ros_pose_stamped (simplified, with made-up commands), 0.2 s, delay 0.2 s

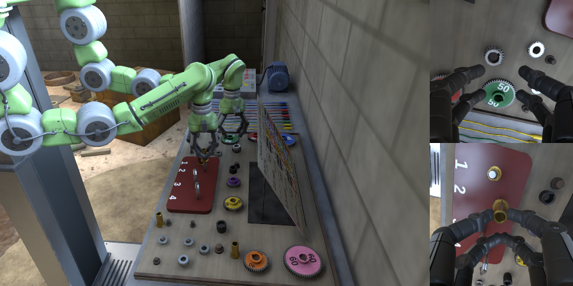R 482 34 119, 0 0 -100, 97 25 0, 12, tips 18 -15 145, 18 13 145, -18 4 146, -18 -6 146. L 559 222 88, 0 0 -100, -97 -26 0, 41, tips 18 29 146, 18 -28 147, -18 -28 147, -18 28 147. Base. Camera 625 -765 656, -11 84 -53, 99 11 -4
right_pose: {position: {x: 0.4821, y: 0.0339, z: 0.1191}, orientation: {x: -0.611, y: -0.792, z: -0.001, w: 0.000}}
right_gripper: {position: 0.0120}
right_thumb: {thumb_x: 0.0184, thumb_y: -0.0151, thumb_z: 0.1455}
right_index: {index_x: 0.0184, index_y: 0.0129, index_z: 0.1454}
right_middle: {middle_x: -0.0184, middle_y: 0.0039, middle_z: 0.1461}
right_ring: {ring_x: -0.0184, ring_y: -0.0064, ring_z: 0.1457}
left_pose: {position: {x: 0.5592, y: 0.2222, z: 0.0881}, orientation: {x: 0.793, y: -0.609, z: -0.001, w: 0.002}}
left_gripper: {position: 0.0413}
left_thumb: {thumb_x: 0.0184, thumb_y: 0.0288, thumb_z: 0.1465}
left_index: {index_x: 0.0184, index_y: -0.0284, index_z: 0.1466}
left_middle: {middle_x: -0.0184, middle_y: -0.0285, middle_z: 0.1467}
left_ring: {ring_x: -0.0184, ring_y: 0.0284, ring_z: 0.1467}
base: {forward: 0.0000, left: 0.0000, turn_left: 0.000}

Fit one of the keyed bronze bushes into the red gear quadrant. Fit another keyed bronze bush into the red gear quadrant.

right_pose: {position: {x: 0.4826, y: 0.0338, z: 0.0780}, orientation: {x: -0.611, y: -0.792, z: -0.002, w: 0.000}}
right_gripper: {position: 0.0000}
right_thumb: {thumb_x: 0.0183, thumb_y: -0.0019, thumb_z: 0.1399}
right_index: {index_x: 0.0184, index_y: -0.0047, index_z: 0.1379}
right_middle: {middle_x: -0.0184, middle_y: -0.0158, middle_z: 0.1350}
right_ring: {ring_x: -0.0184, ring_y: 0.0121, ring_z: 0.1362}
left_pose: {position: {x: 0.5593, y: 0.2221, z: 0.0881}, orientation: {x: 0.793, y: -0.609, z: -0.001, w: 0.002}}
left_gripper: {position: 0.0418}
left_thumb: {thumb_x: 0.0184, thumb_y: 0.0295, thumb_z: 0.1464}
left_index: {index_x: 0.0184, index_y: -0.0289, index_z: 0.1465}
left_middle: {middle_x: -0.0184, middle_y: -0.0280, middle_z: 0.1469}
left_ring: {ring_x: -0.0184, ring_y: 0.0280, ring_z: 0.1469}
base: {forward: -0.0001, left: -0.0001, turn_left: 0.000}
